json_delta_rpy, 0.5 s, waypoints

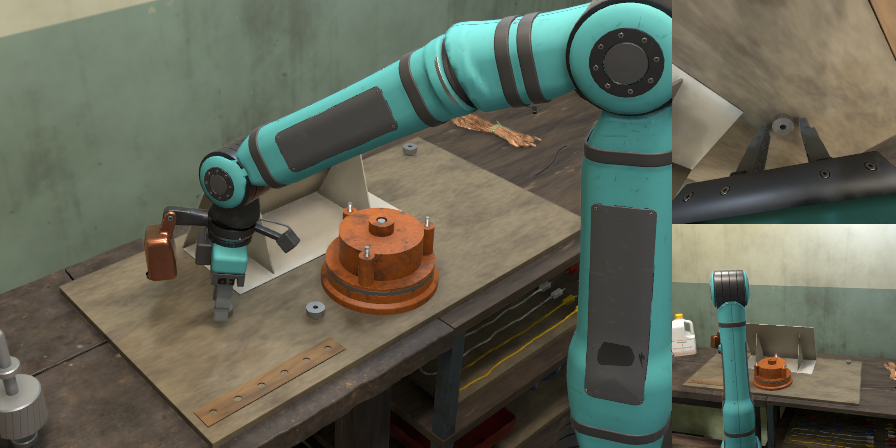R 581 249 37, 9 14 -99, -84 54 0, 41. Camera -311 791 841, 64 -55 -54, -65 -76 0

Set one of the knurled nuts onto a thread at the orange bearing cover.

{"arm": {"position": {"x": -0.5, "y": -1.1, "z": -7.7}, "rotation": {"roll": 0.1, "pitch": -0.1, "yaw": 0.0}}}
